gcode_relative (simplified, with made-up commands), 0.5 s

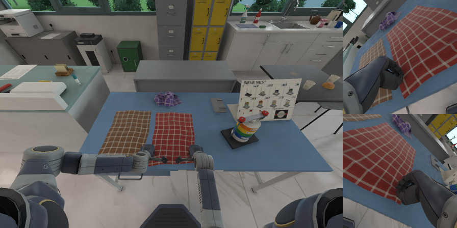R 415 -118 814, 0 0 -100, 100 -1 0, 0, tips 15 45 120, 22 58 124, 4 58 123, -12 57 122, -27 59 109. L 419 116 814, 0 0 -100, -100 1 0, 0, tips 16 -48 120, 21 -57 123, 4 -59 123, -13 -58 121, -27 -60 109. Base. Head 0 48. Camera 111 1 1540, 67 0 -75, 0 -100 0

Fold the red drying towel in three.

T1 M100 (thumb) 0.4 4.1 -1.8
T1 M100 (index) -0.7 -3.9 -0.9
T1 M100 (middle) 0.5 -2.3 0.5
T1 M100 (ring) 0.0 -2.5 0.0
T1 M100 (little) -0.8 -2.9 0.0
T2 M100 (thumb) 0.2 -2.8 1.1
T2 M100 (index) 0.1 1.9 1.0
T2 M100 (middle) 0.1 2.2 1.2
T2 M100 (ring) 0.0 3.6 0.0
T2 M100 (little) -0.2 3.7 0.0
